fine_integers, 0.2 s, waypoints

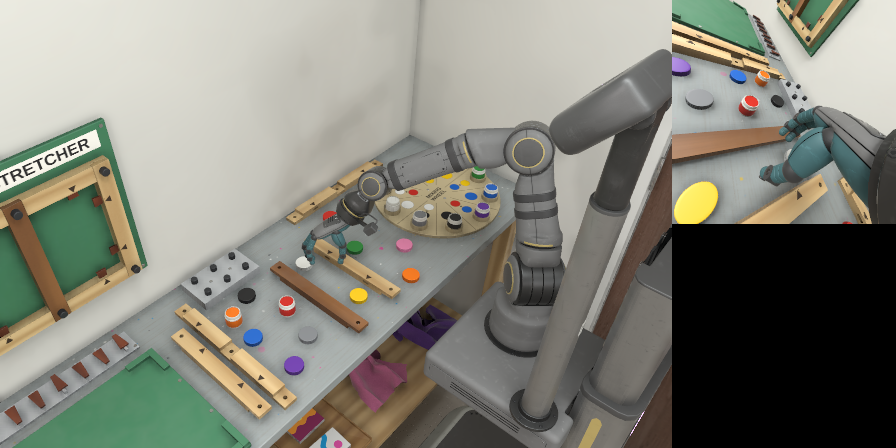R 455 186 77, -9 10 -99, 76 65 0, 50, tips 13 8 105, 18 70 105, 3 71 105. Base. Camera -224 878 1019, 52 -55 -65, -74 -68 -1
45521,18649,7682,-12644,-27327,-837,4991,1282,788,10455,1811,7012,10496,346,7065,10496,0,0,0

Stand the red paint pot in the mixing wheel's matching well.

46112,25399,7632,-10303,-28979,-374,5002,1311,786,10451,1808,7032,10496,350,7085,10499,-10,-4,1
